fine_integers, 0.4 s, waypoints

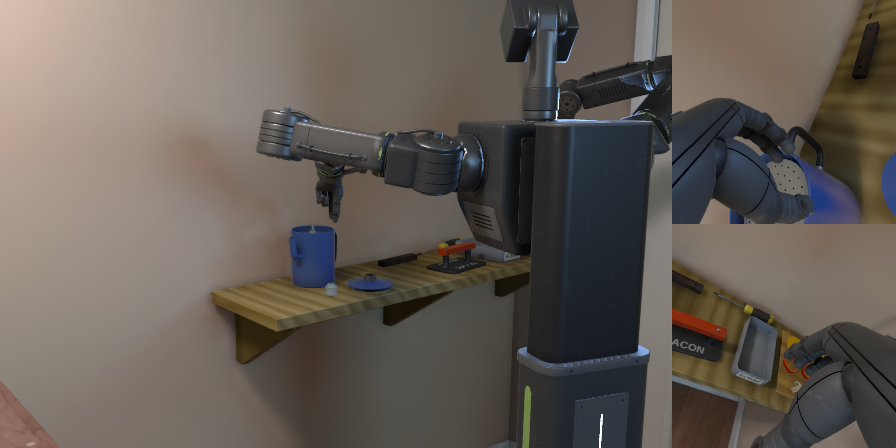R 482 -299 292, 0 0 -100, 100 0 0, 81, tips 13 -10 103, 18 89 104, 3 90 105, -11 90 102, -24 88 86. L 589 219 177, 0 -1 -100, -96 28 0, 37, tips 12 -14 105, 20 -64 105, 5 -64 105, -8 -33 54, -18 -33 49. Base. Camera -1156 837 490, 93 -33 -18, -34 -94 0
48189,-29904,29239,-22198,-22201,19,8060,1254,-1035,10329,1775,8899,10427,331,8962,10528,-1055,8990,10218,-2367,8784,8576,58900,21908,17675,18853,-25075,55,3731,1198,-1425,10489,1969,-6404,10540,514,-6427,10539,-803,-3339,5430,-1807,-3291,4886,0,0,0

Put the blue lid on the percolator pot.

48227,-29941,29220,-22204,-22207,5,8060,1252,-1034,10329,1776,8898,10428,330,8961,10529,-1056,8989,10218,-2368,8783,8577,54130,14948,10296,18859,-25064,25,3747,1211,-1389,10490,1966,-6416,10538,511,-6491,10536,-806,-3349,5501,-1792,-3292,4907,3,-8,-1
